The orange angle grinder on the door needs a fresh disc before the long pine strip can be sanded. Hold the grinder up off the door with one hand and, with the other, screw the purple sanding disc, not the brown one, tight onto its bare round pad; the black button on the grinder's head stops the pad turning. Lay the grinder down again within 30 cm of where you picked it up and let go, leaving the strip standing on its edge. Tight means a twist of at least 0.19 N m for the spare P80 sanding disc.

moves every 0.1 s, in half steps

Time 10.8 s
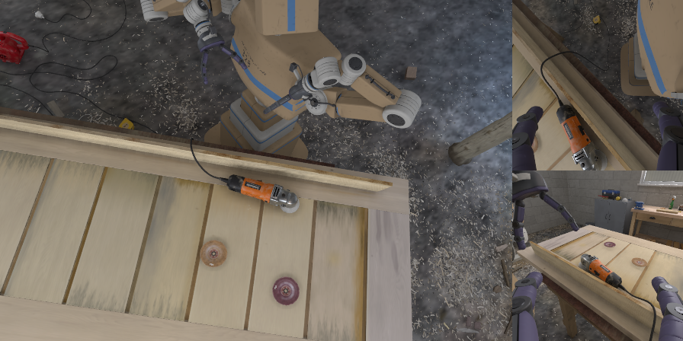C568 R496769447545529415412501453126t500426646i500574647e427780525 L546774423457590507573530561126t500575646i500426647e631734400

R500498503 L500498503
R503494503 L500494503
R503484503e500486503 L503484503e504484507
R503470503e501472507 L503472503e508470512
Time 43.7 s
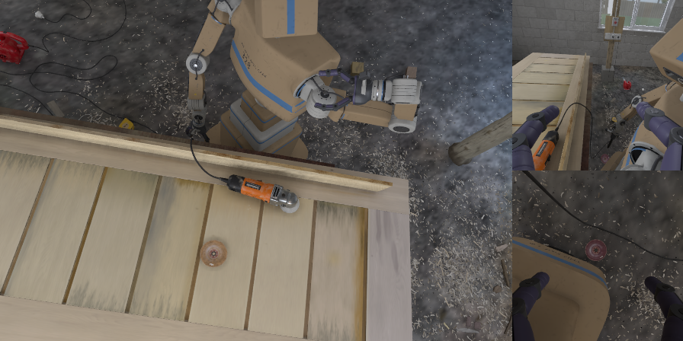C568 R462958476492599487416500554115t500434646i500565647e466840513 L570735413407531517515489598092t500555646i500446647e654774416

R499540501e490542498 L500538503e496542498
R500538503e489540499 L500538503e496540498
R501538501e490540501 L500538503e497540500
R501542501e496544498 L501542504501500499500e497544500
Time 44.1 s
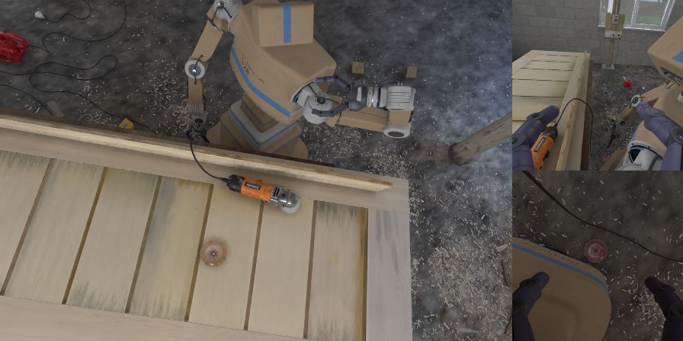C568 R462968476492599487416500554115t500434646i500565647e464848512 L570745412407531517515489598092t500555646i500446647e653784416

R500542500e494544497 L501540504e497544500
R500542500e494544497 L500542503e497546500
R499540501e492542500 L500540503e496544498
R501542501e493544498 L500542503e496546498
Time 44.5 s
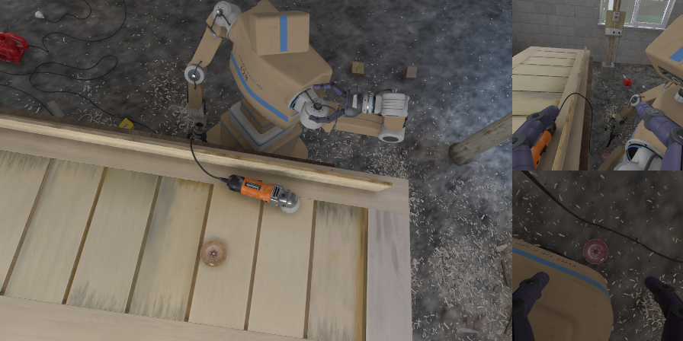C568 R462976476492599487416500554115t500434646i500565647e463858512 L570753412407531517514488598092t500555646i500446647e653793415

R501540501e489542499 L500538503e496544498
R501540501e490542498 L500538503e496542498
R499540501e493542498 L501540504e496544498
R501540501e494542497 L501542504e496546498
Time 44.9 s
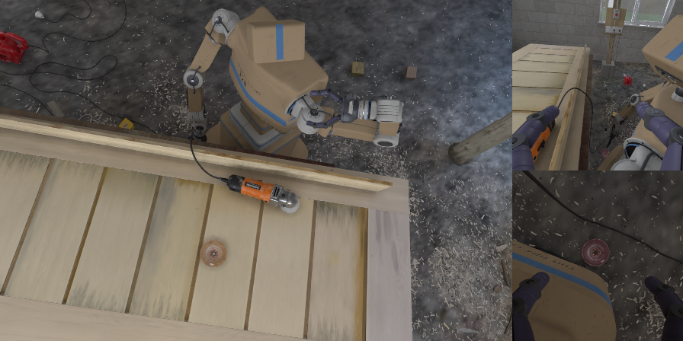C568 R462986476492599487416500554115t500434646i500565647e461867512 L570763412407531518515488598092t500555646i500446647e652803415

R501538501e490540498 L500538503e496542498
R500538500e492542500 L500536503e494540500
R499538501e490542498 L500538503e494542500
R499540501e490542498 L501540504e496544498
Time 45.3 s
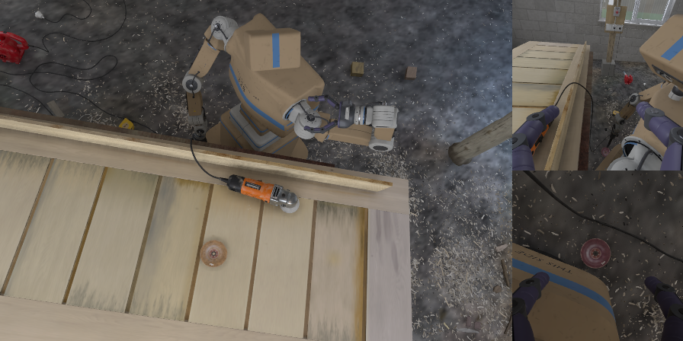C568 R462994476492599487416500554115t500434646i500565647e459875512 L569771412407531518515488598092t500555646i500446647e651812415

R500540500e490542498 L501538504e494544497
R500540500e492544497 L501540504e494544497
R500538500e489542497 L500540503e494544500
R500540500e492542497 L500540503e494546500
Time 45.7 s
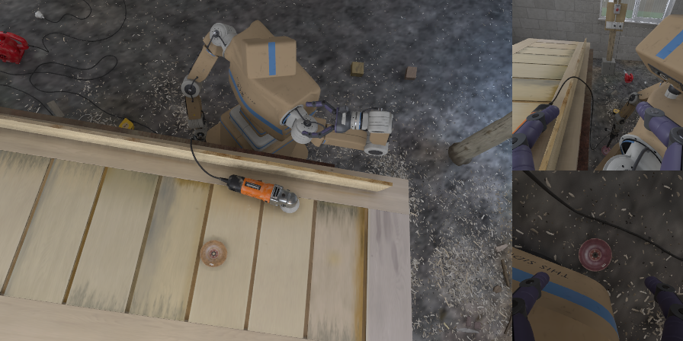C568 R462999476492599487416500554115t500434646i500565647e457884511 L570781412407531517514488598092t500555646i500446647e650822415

R500538500e489542497 L501538504e493544498
R497534500e485538498 L501534504e493540498
R499528501e477534499 L501526504e492534497
R499520501e482526498 L501520504e494526497
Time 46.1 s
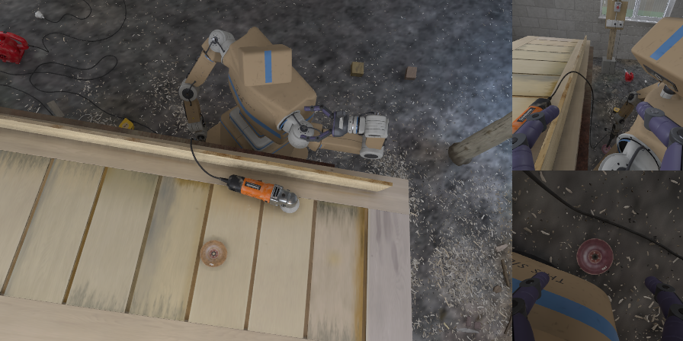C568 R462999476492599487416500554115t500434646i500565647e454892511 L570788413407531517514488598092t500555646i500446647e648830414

R500514500e490518498 L501514504499500501500e496520498
R497506497e499508496 L503506503
L503502503
hold
